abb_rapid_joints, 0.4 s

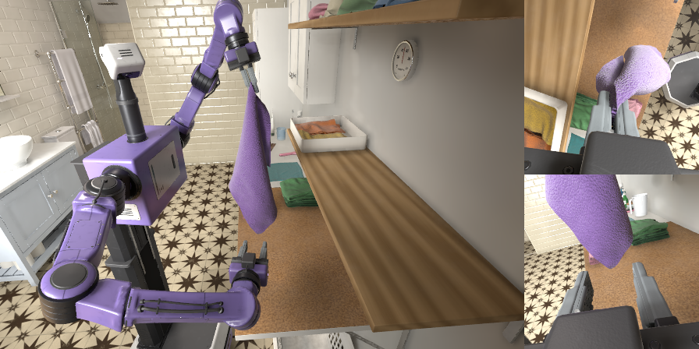R joints 73 74 89 91 20 -85 -82, 486 -241 1096, 0 100 -9, 100 0 0, 46. L joints 146 6 84 51 77 135 105, 463 6 1491, 30 -12 -95, -93 -24 -27, 7. Torso joints 836. Base. Camera 597 -817 1647, -12 87 -47, 99 12 -3
T_ROB_R: MoveAbsJ [72.7,73.9,88.8,90.6,20.2,-85.4,-82.3], vmax, fine, tool0;
T_ROB_R: g_MoveTo 45.6;
T_ROB_L: MoveAbsJ [146.1,5.9,83.6,51.5,76.6,135.0,104.9], vmax, fine, tool0;
T_ROB_L: g_MoveTo 7.1;
Set_torso [836.2];
Set_base [0.0,0.0,0.0];

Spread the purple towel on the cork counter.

T_ROB_R: MoveAbsJ [72.9,74.0,88.4,91.3,18.5,-84.1,-82.6], vmax, fine, tool0;
T_ROB_R: g_MoveTo 46.1;
T_ROB_L: MoveAbsJ [146.0,7.7,85.0,54.3,75.0,133.7,120.9], vmax, fine, tool0;
T_ROB_L: g_MoveTo 4.3;
Set_base [0.1,0.0,0.0];
